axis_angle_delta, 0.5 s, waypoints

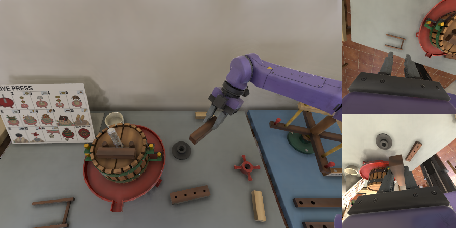R 465 -145 271, -31 35 -88, -76 -65 0, 29. L 270 460 363, 0 0 -100, 17 -98 0, 32. Base. Head 0 52. Camera 125 0 755, 62 0 -79, 0 -100 0

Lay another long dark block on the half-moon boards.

right position: 0.3 20.0 0.7; rotation: 0.00 0.00 -1.00 26.9; gripper: 0.0
left position: 0.0 0.0 0.0
base: 0.0 0.0 0.0
head: 0.1 -0.2
